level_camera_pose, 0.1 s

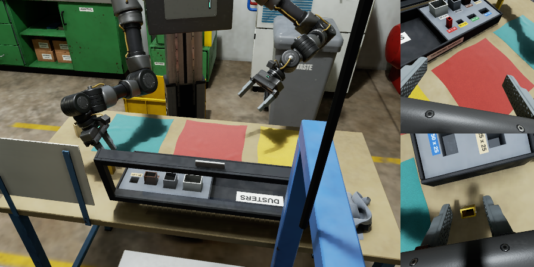R -328 778 940, 41 91 -8, -17 -1 -99, 45. L 191 664 1105, -70 57 -43, -52 0 85, 110. Base. Camera 884, 0 60 80, 100 0 0
R418695485541591492483499401045 L548666526430557457448500585110 B500500500

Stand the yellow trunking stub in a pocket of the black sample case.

R416699486541591492483499401045
